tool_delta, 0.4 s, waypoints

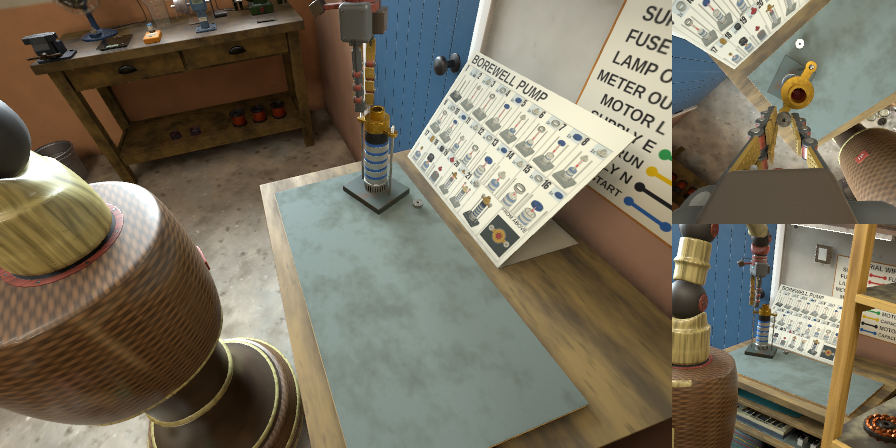R 31 311 663, 0 100 0, -31 0 -95, 22. Base. Camera 555, -5 72 69, 100 8 0

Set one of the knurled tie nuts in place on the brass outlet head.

R500500512500500515495 B500499500
